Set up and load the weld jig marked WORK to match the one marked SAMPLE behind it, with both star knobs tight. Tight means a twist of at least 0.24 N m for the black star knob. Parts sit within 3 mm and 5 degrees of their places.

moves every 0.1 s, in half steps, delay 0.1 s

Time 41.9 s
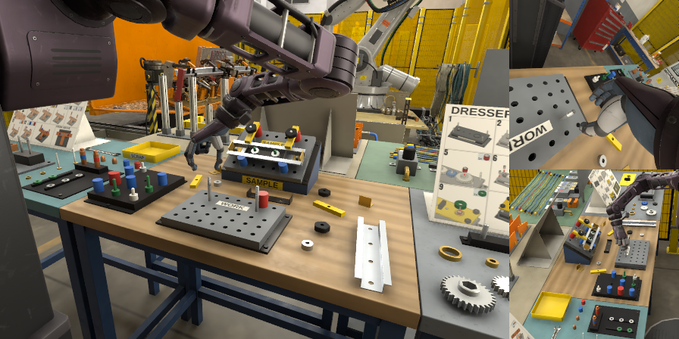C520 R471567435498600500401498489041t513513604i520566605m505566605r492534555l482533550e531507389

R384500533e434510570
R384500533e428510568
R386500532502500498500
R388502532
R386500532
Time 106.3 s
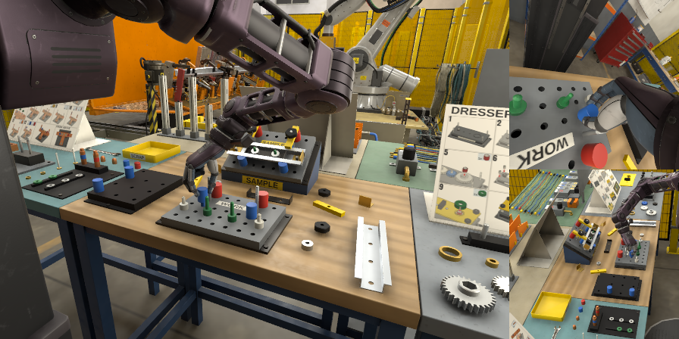C520 R473578422500600499407499464018t513523604i520553606m505553605r492534548l482534544e531512384

R498508500
R498508500
R498508500
R498508500e498498506
R498508500
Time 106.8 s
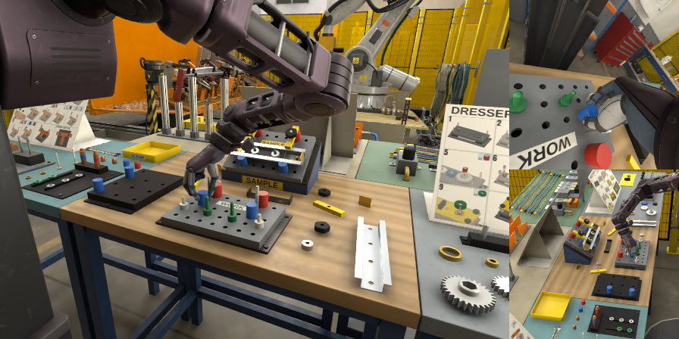C520 R474581422500600499407499464018t513523604i520553606m505553605r492534548l482534544e531514384

hold
hold
R498500498
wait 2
Rt500508498i499495499m500497499
Rt500501500i500501500m500499500
Rt500498500i500502500m500502500
Rt500496500i500504500m500504500
Rt500491500i500511500m500510500r500500502l500500501
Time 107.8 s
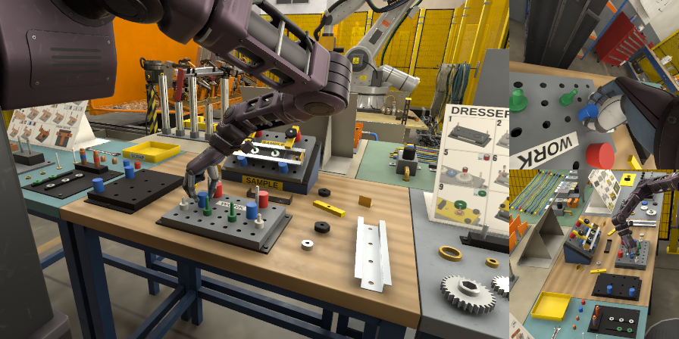C520 R474582422500600499407499464021t512521605i520554606m505554605r492534548l482534544e531513385

Rt500493500m500509500l500500503
Rt500497500i500506499m500505500r500499504l500499502
Ri500501499l501499504
hold
Rr500500502l500500503
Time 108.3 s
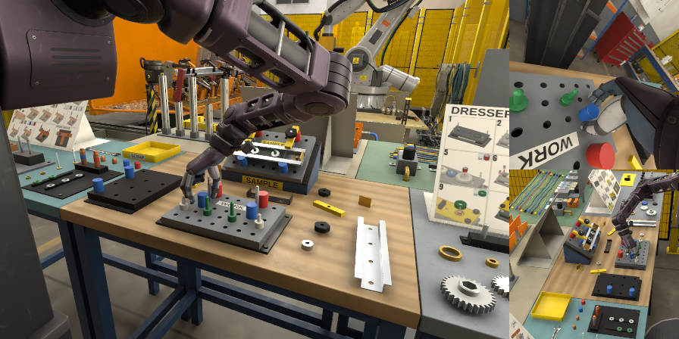C520 R474582422500600499407499464037t512514605i520564605m505564605r492533552l482533547e531513385

hold
Rr500500502
R496488500
R496468500
R488442503r500501501
R474420505
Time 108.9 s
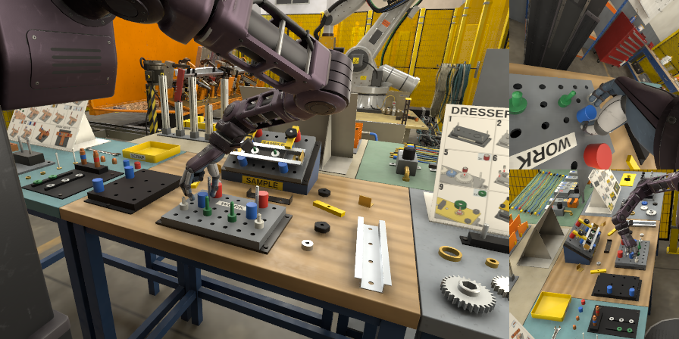C520 R473579422500600499407499464037t512514605i520564605m505564605r492533554l482533550e531512385

R449414513
R419426521
R395452528e454488573
R384478531
R380498533500500500500
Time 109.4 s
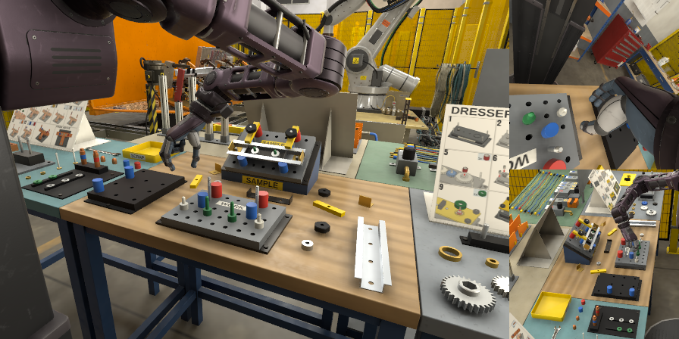C520 R459562426500600499407500464037t512514605i520564605m505564605r492534555l482533550e528507394

R380512531
R380520531502500500500
R380526531e399520558
R380526531
R380528533
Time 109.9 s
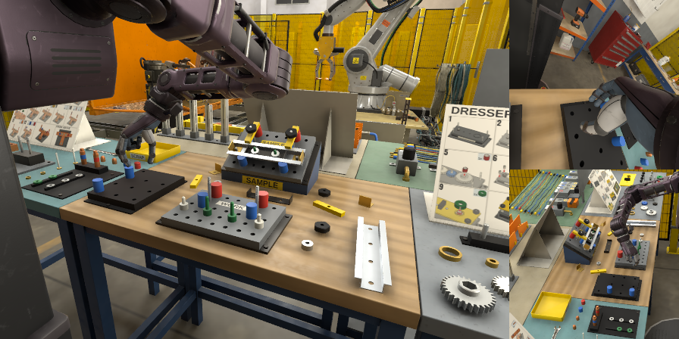C520 R431565434500600499407500464037t512514605i520564605m505564605r492534555l482533550e507511411

R382532531
R388540530e382540511
R409550523
R443560513
R474556505504500500500
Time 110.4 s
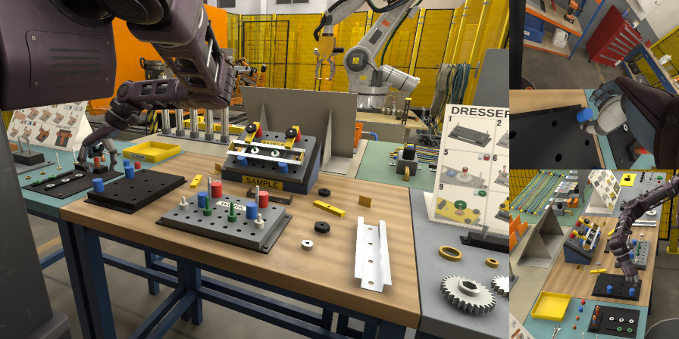C520 R404573441500600498407499464037t512515605i520564605m505564605r492534555l482533550e479518417

R492542502
R500524500
hold
hold
hold
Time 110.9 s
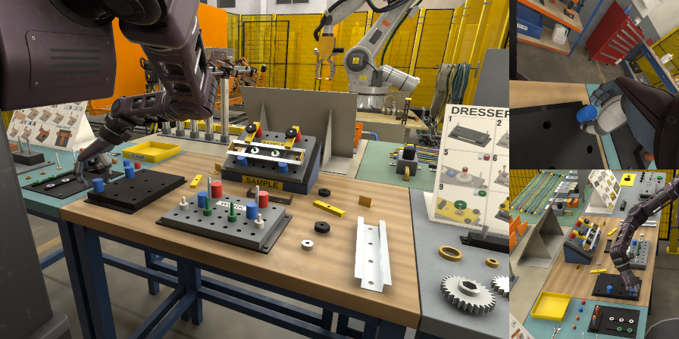C520 R401582442500600500407500464037t512514605i520564605m505564605r492534555l482533550e472522415

Rt500506500i500496500m500495500
hold
Rt500505500i500495500m500495500
Rt501500500i500496500m500495500
Rt500499500i500496500m500495500
Ri500496500m500495500
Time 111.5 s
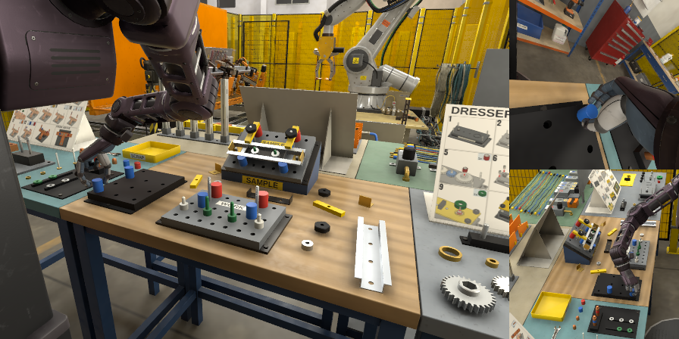C520 R401582442500600500407500464026t512519605i520559605m505557605r492534555l482533550e473522415

Ri500496500m500495500
Ri500496500m500495500
Ri500496500m500495500
Ri500496500m500500499
Ri500495500
Rt500505499i499499500m500497499
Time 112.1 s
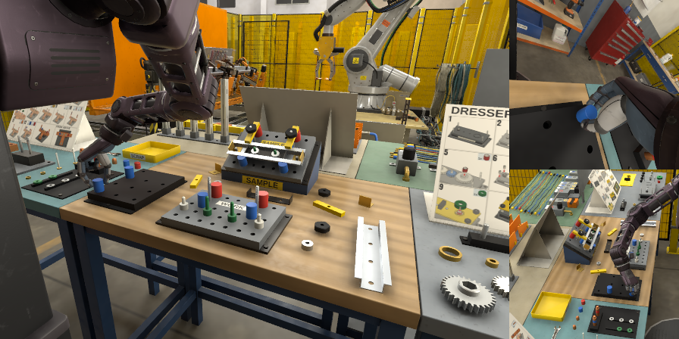C520 R401582442500600500407500464021t512517605i521552605m505551605r492534555l482533550e473522415

Rt501511498i499497499m500494499r500500499l501500499
Rt501511498r500500497l501500498
R500498500t501512498i499496498m499494498
R500480500i499495498l501500498
R502456498r500500498l500500498
R517432489r500500498
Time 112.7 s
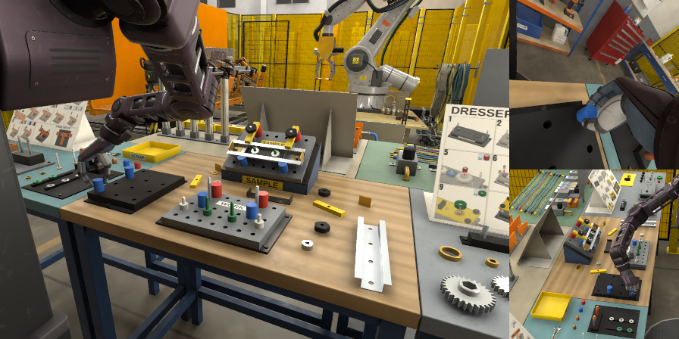C520 R401581442500600500407500464018t512520605i520552605m505550606r492534553l483533548e473522415

R539422478t501512497m500494497r500500498l500500498
R566432466t501514497i499494498m500493497r500500498e594468499
R590454455498500502500t501515496i499493498m500492496r500500498l500501498e607478484
R603478446t501516496r500500498e614488468
R607494444r500501498
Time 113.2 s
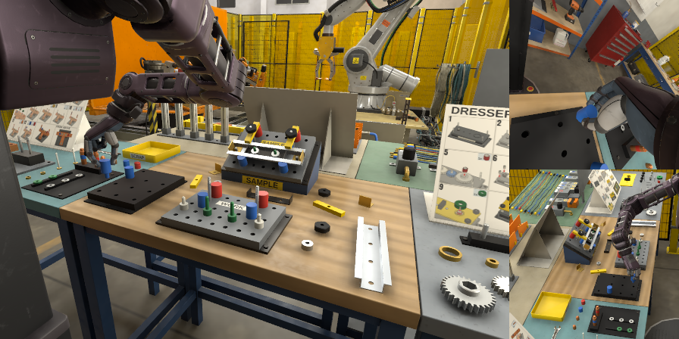C520 R412566437500600501407500464018t513520605i520551605m505550605r492534550l482533545e490515416

R607502444l500501499
R605504446
R605506446
R605506444r499501499
R605506444e584484421
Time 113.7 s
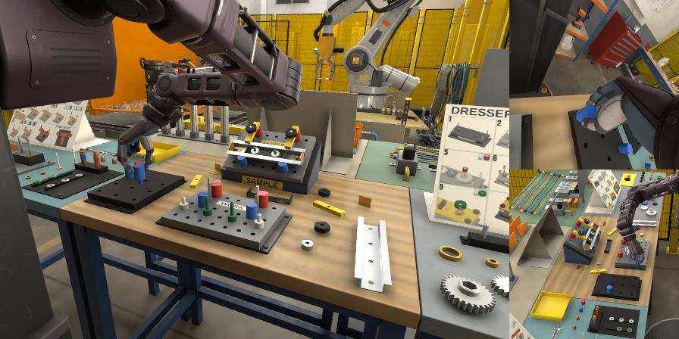C520 R438566424499600501407499464018t513520605i520551605m505550605r492535548l482535543e516515402

R605506444498500500500e581478415
R605506446e573476410
R605506446e565474406
R605506446498498500500
R605506446
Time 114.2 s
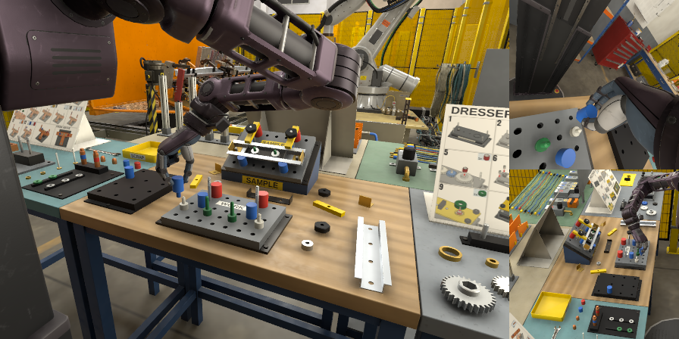C520 R464567411499600500407499464018t513520605i520551605m505549605r491536547l482535543e534510381

R603504448
R601508448
R590516453500500500500
R574524462
R549530475
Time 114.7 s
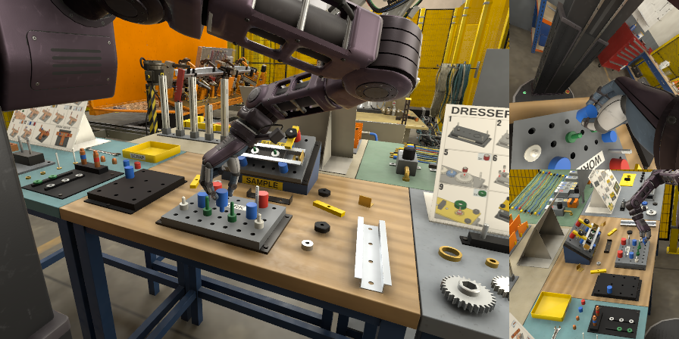C520 R489570398498600500407498464018t513520605i520551605m505549605r491536547l482535543e544503358

R527530486
R508524496
R500516500t500515496m500491496r500501500
hold
R498502500
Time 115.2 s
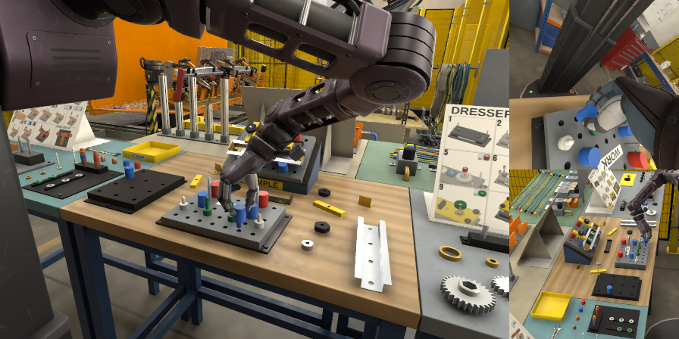C520 R496576395498600500407498463018t513520605i520551605m505549605r491536547l482535543e544503354

hold
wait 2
R498500502
R498502502502500500500
R498504500
R498506500
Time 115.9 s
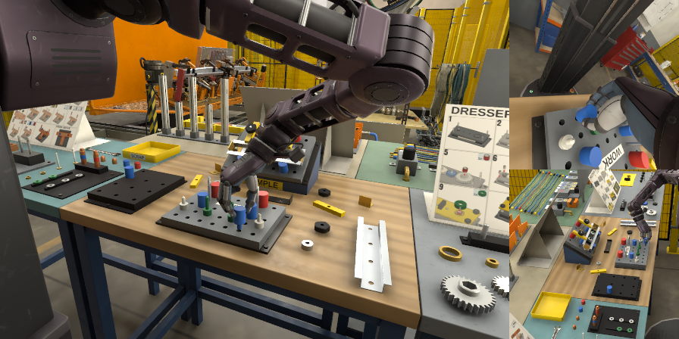C520 R496577395498600500407498463018t512520605i520551605m506550605r491536547l482535543e544504354

R498506500
R498506500
R498508500
R498508500
R498508500
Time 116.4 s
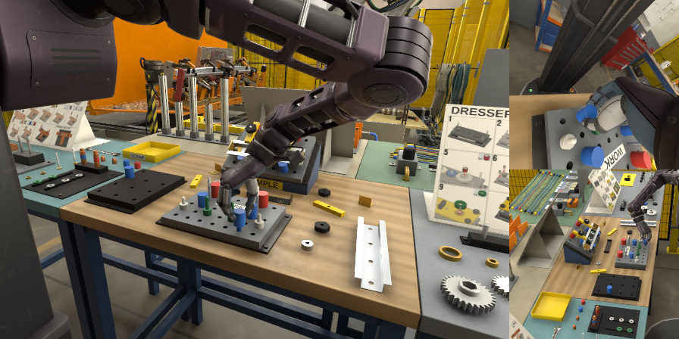C520 R496578395498600501407498463018t512520605i520551605m506550605r491536547l482535543e543504354

R498508500
R498510500e500498504
R498508500
R498508500
R498506498
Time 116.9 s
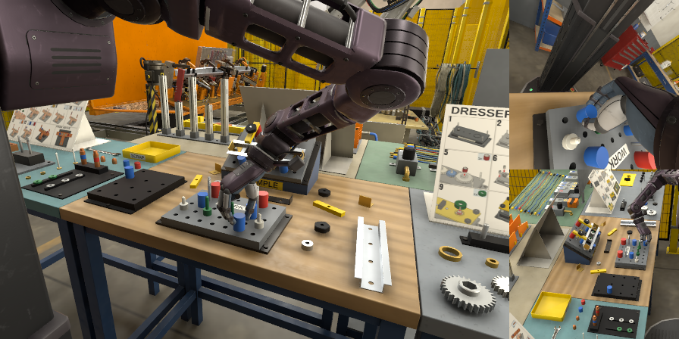C520 R496581395498600501407498463018t512520605i520551605m506550605r491536547l482535543e543505355

hold
hold
Rt501511497i499495498m499493496
Rt500504499i500498499m500497499
R498500500t500499500i500501500m500501500
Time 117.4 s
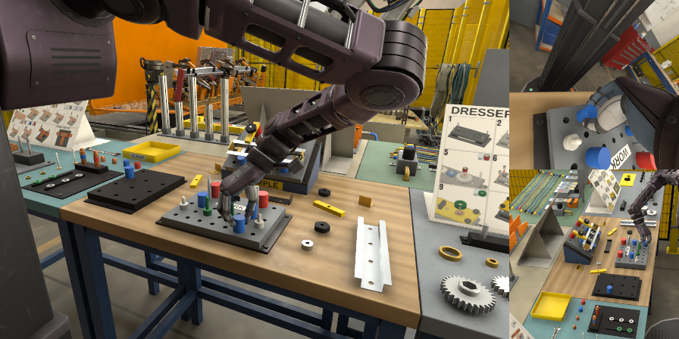C520 R496582395498600501407498463018t512520605i520551605m506550605r491536547l482535543e543505355

Rt500497500i500504500m500504500
Rt500496500i500505500m500505500
Rt501492500i500512500m500515500r500498502l500500501
Rt501497500i500509500m500512500r500499503l500498504
Rt501500500i499506500m500507500r500498506l500499503
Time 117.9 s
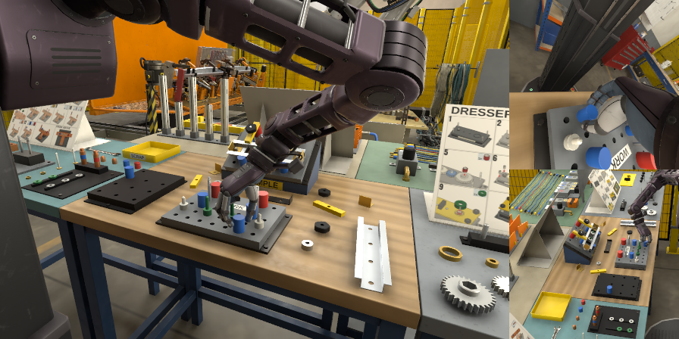C520 R496582395498600501407498463030t512515605i521558605m506557606r491536548l482535543e543505355

hold
Rr500500503l500500501
Rr500500502l500500501
Rr500500502
R498496500l501500501
R498480502l501500501
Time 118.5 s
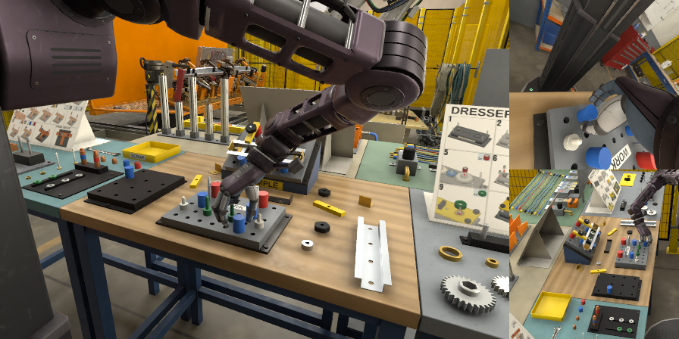C520 R496582395498600501407498463037t513515605i520563605m506564606r492534555l481533547e543505355

R492462506500502500500l500500501
R473448522500504500500l500500501
R450446539500508500500l500500501
R429460558500512500500
R418478571500516500500l500500501
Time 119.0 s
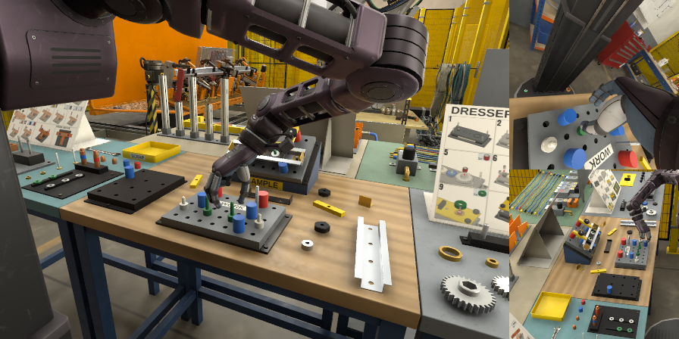C520 R490572400498600501406499467037t513515605i520564605m506564606r492534555l482533549e543503357

R410492577500516500500e473522588
R408498579500516500500
R408502577500516500500
R408502577500516500500
R410502575500516498500
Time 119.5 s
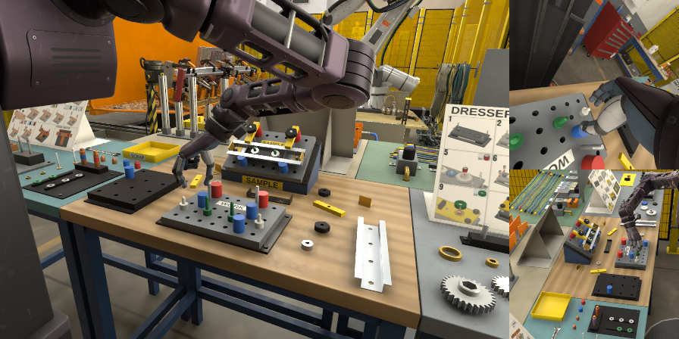C520 R469571418498600500402498480037t513515605i520564605m506564606r492534555l482533550e536509378

R410502575502516498500
R408502575502516500500
R410502575502516500500e432512574
R410502577502516500500e426508572
R408502577502518500500e420506569
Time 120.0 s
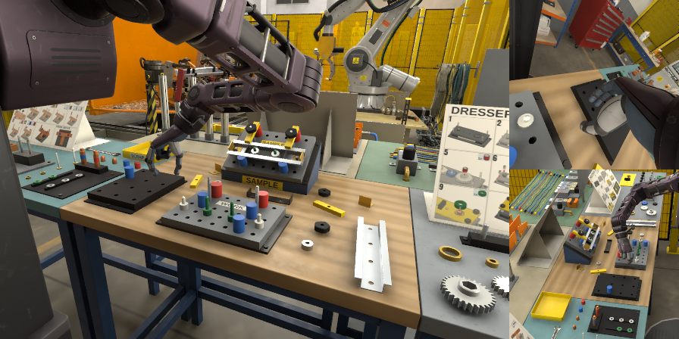C520 R447571437499600500400499493037t513515605i520564605m506564606r492534555l482533550e521514397

R408502577500516500500
R410502575500516498500
R408502577502516498500
R410504577502516500500
R414512573502516500500
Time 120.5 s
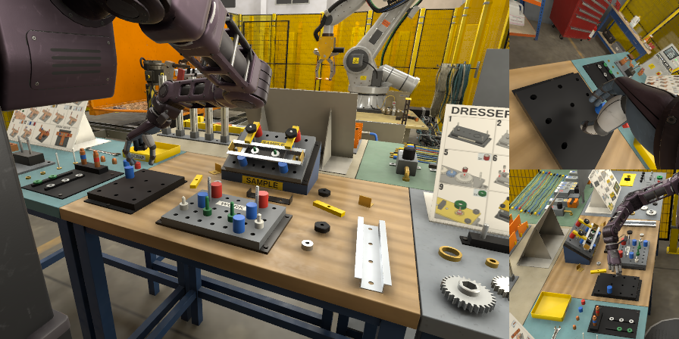C520 R425571456500600499400500506037t513515605i520564605m506564606r492534555l482533550e499516412

R421526564502514500500
R444540545502510500500
R471550526502506500500
R492544508
R500530502
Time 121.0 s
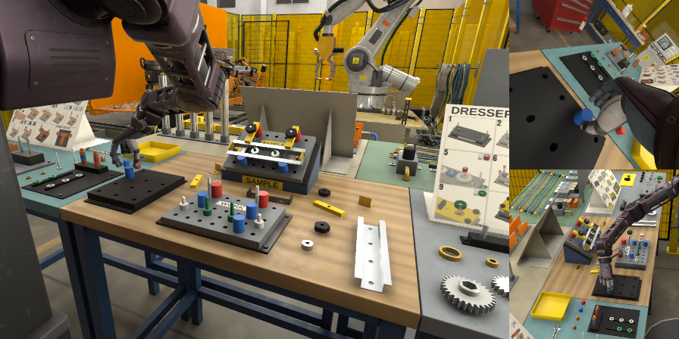C520 R412580468499600499401500515037t513515605i520564605m506564606r492534555l482533550e476518417

hold
R500506498
hold
hold
hold
R504500500
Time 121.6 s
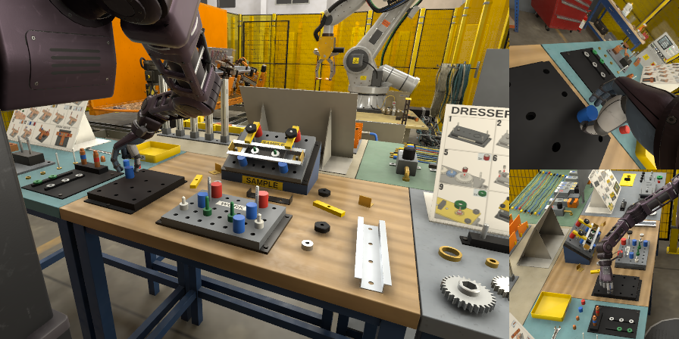C520 R412582468499600500401500515037t513515605i520564605m506564606r492534555l482533550e474520416

R506500498
hold
hold
hold
Rt500505500i500496500m500494500
hold
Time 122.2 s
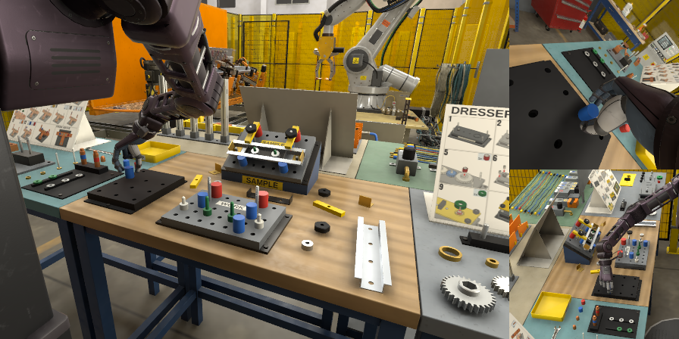C520 R413582467499600500401500515037t513515605i520564605m506564606r492534555l482533550e475520416

Rt500505500i500496500m500494500
Rt500505500i500496500m500494500
Rt500504500i500496500m500494500
Rt500505500i500496500m500494500
Rt499500500i500496500m500499499
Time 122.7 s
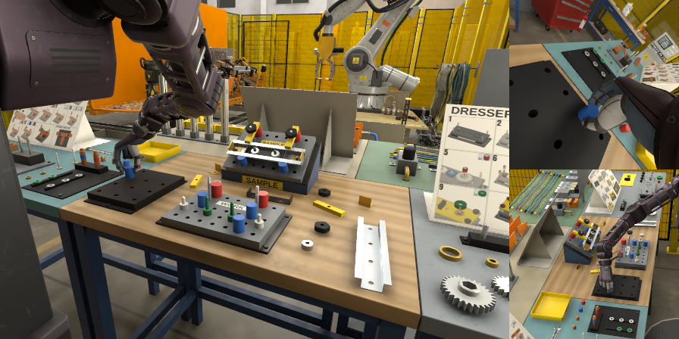C520 R413582467499600500401500515022t513521605i520557605m506555606r492534555l482533550e475520416

R500500500i500496500
Rt500500499
Rt501509498i500499499m500495499
Rt501514497i499497499m499493499r500500497l501500498
Rm499493498
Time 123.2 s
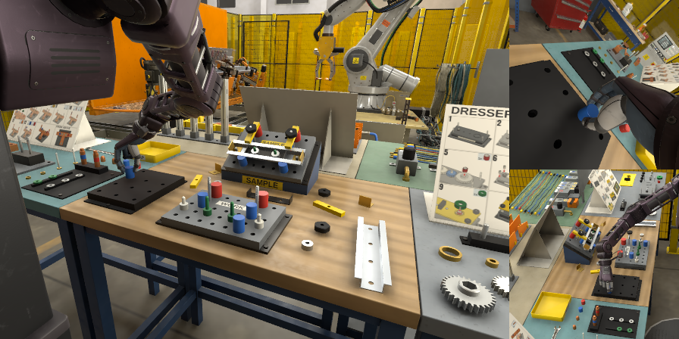C520 R413582468499600500401500515019t513522604i520554605m506554605r492534555l482533550e475520416

R498496498i499496499
R498480498i499495498r500500498l500500498e514484507
R502458496r500500498e529476510
R517438481i500494498r500500498l500500498e559470509
R534430462t501512497i500495499r500500498l501501498
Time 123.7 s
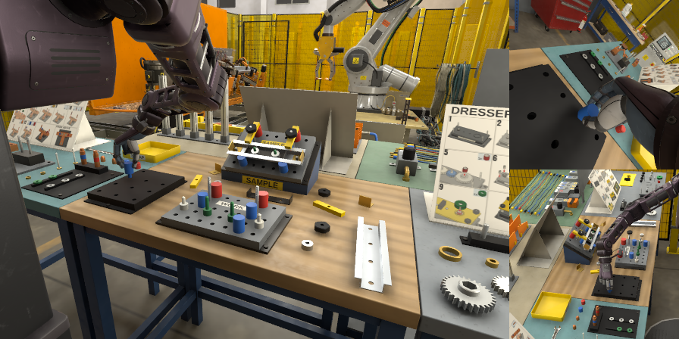C520 R413577467499600500401500515018t513523605i519554605m505554606r492534551l482533546e477518417

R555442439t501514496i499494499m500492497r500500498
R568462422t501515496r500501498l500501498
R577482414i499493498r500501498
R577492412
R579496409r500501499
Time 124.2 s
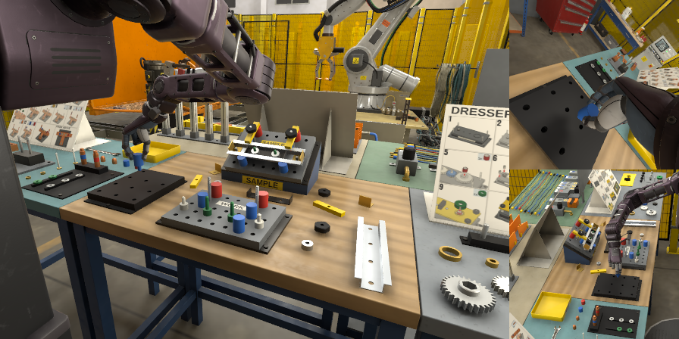C520 R428567452499600501401499515018t513523605i520554605m505553606r492535548l482535544e501513413

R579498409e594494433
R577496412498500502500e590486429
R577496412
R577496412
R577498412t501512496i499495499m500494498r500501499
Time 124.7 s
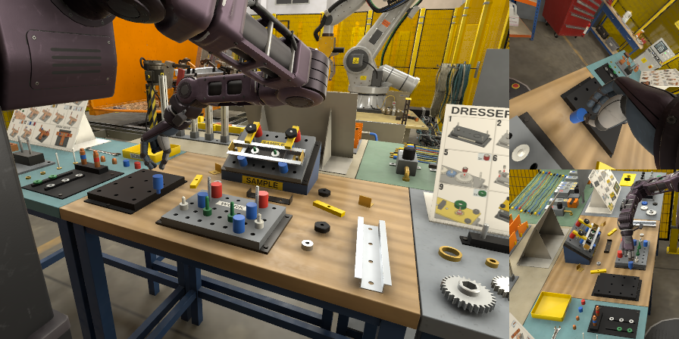C520 R447566430498600501401498516003t513533602i519549604m505548604r492535548l482535543e524512396

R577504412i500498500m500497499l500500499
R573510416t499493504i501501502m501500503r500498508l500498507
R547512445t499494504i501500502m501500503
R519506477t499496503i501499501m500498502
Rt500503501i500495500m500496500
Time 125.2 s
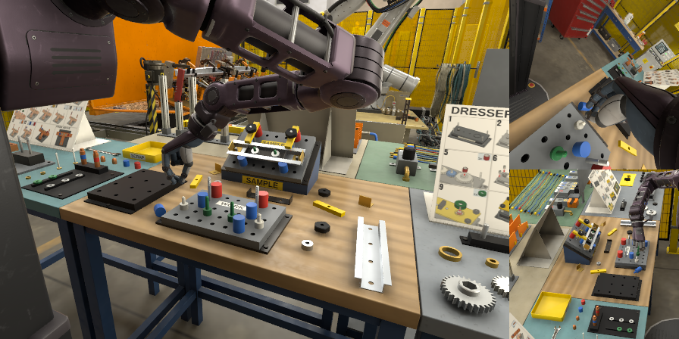C520 R463568413498600501401498516002t513532604i520548605m506545606r492533554l482533549e538508374

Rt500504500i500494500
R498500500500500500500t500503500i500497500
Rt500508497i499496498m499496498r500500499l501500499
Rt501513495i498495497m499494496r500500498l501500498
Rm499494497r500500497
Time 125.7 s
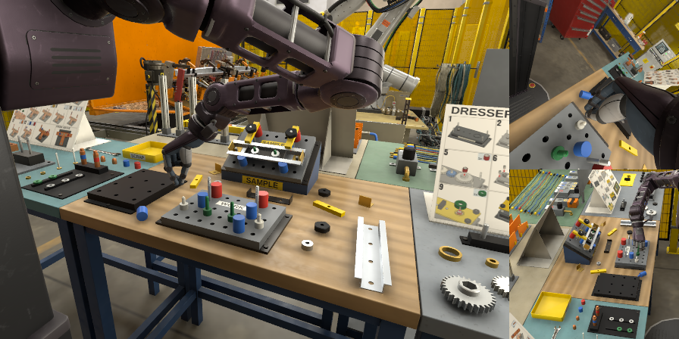C520 R463568413498600500401498515000t513536604i520543605m505542605r492534555l482533550e538508374

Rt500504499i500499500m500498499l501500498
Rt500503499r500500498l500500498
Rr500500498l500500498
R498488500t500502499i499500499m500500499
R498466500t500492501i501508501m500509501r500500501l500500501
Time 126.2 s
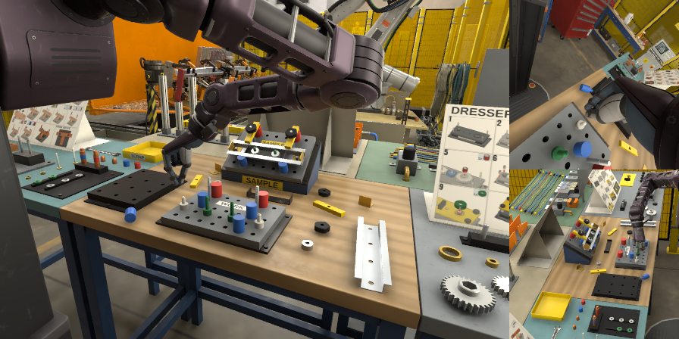C520 R463568413498600500401498515000t513536604i520544605m505542605r492533551l482533547e538508374

R498444500t500482501i501515501m500518501r500501503
R498432500t500480500i500518500m500519500
R498436500r500501503l500500501
R498448500l500500501
R498464500m500502500r500500501l500500502
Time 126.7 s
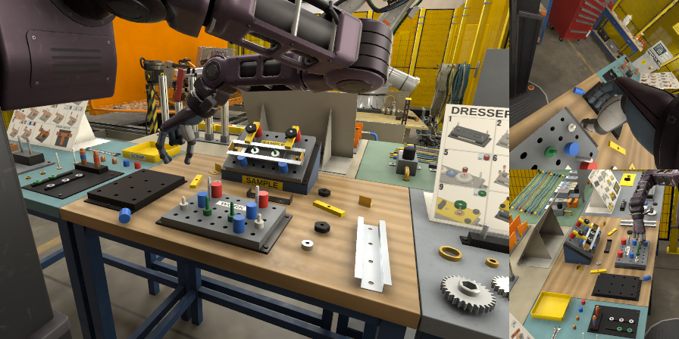C520 R463554413498600501401498515033t513517604i520562605m505562605r492534555l482533548e540503374

R496478500m500501500
R496488500
hold
hold
hold
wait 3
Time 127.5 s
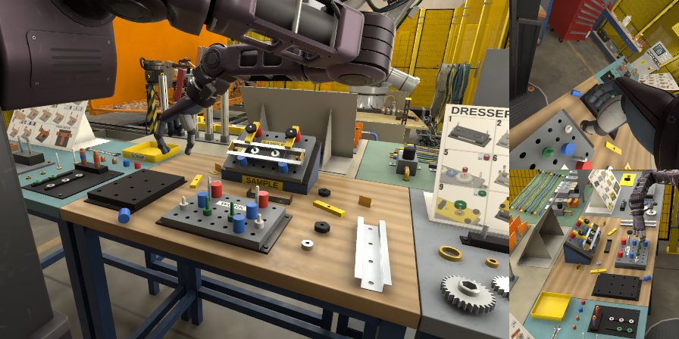C520 R462550413498600500401498515036t513515604i520563605m505564605r492534555l482533550e541500374

hold
B499498504
B496493516
R498500500 B493485533
B490477550
B487472562
B486469568
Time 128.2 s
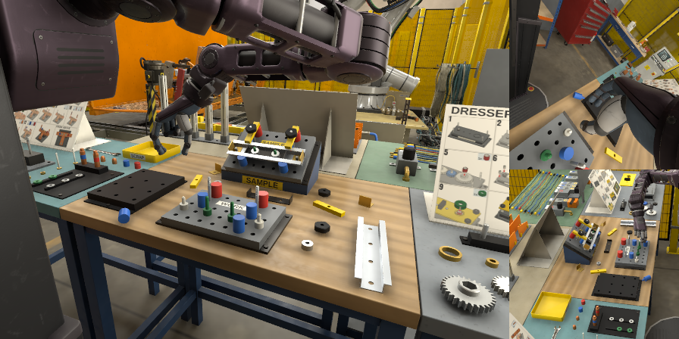C520 R461550412498600500400498507036t513515604i520563605m505564605r492534555l482533550e542500380

B486469568
B487471563
B489476553
B492483538
B496491521
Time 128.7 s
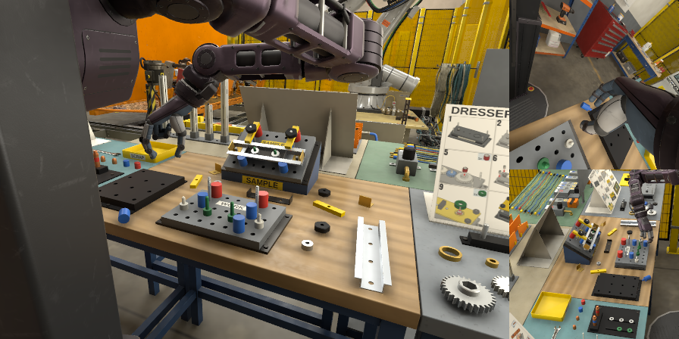C520 R458550406498600500401498484036t513515604i520563605m505564605r492534555l482533550e544500394

hold
hold
hold
hold
R500502498502500500500
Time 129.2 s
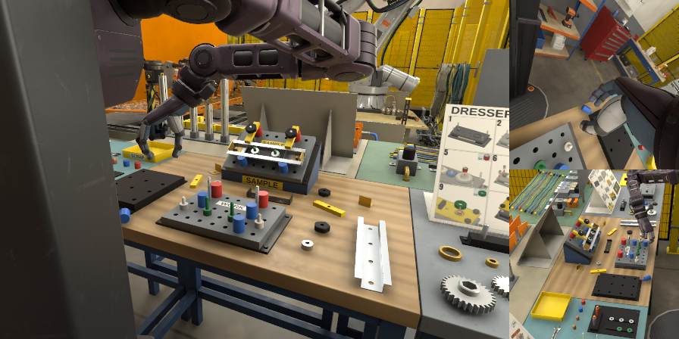C520 R457550406498600500402498480036t513515604i520563605m505564605r492534555l482533550e544500397

R492510498508500502500
R482520497516498503500
R474534495524496505500
R468544496532496506500
R464550494537496508500
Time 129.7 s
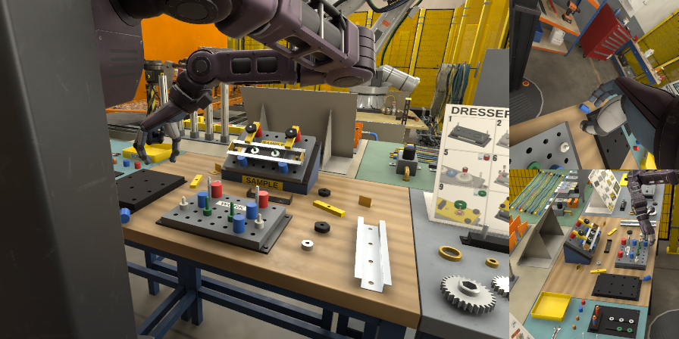C520 R455554406497600509402499479036t513515604i520563605m505564605r492534555l482533550e543503396

R462552494539496510500
R462552494541496510500
R462552494541496510500
R462552496541496510500
R462556496541496510500
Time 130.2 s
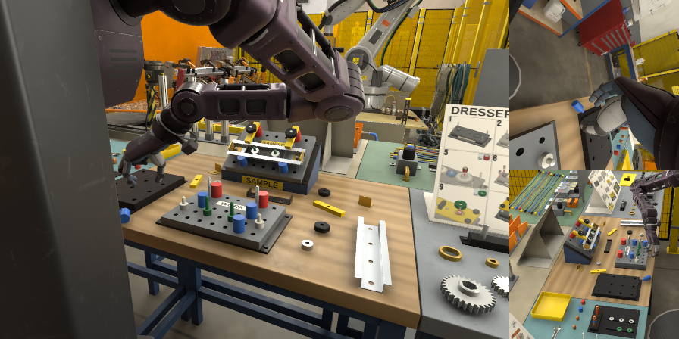C520 R446566406489591539403499475036t513515604i520563605m505564605r492534555l482533550e538518392

R462558498541496510500
R462556496541496510500
R462554498539496510500
R464552498537496510500
R470546498533498510500
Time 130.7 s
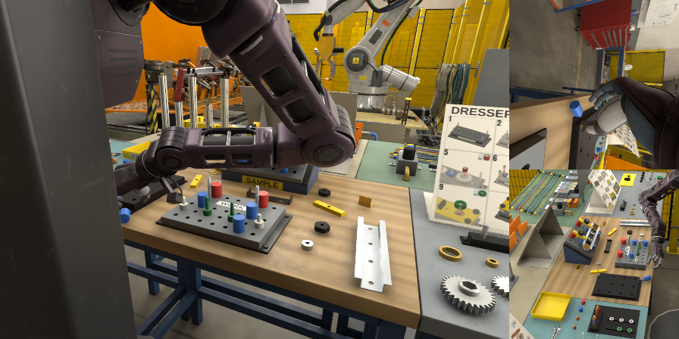C520 R437579406480573566404499472036t513515604i520563605m505564605r492534555l482533550e532535379

R476536497526498507500
R484526497516498505500
R490516499510498503500
hold
hold
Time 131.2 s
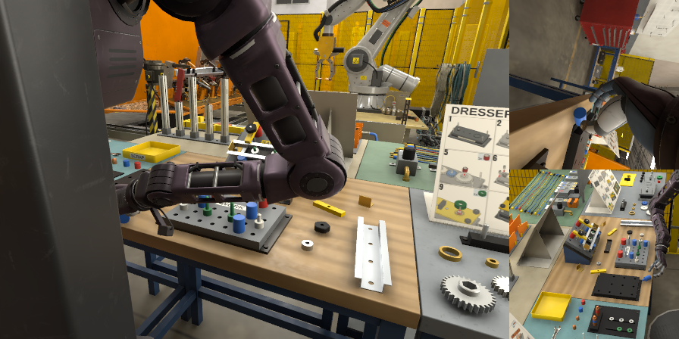C520 R431586406475558578405499470036t513515604i520563605m505564605r492534555l482533550e527543368

hold
R495510512500500498500
R489518525500498498500
R488520531
R490518529
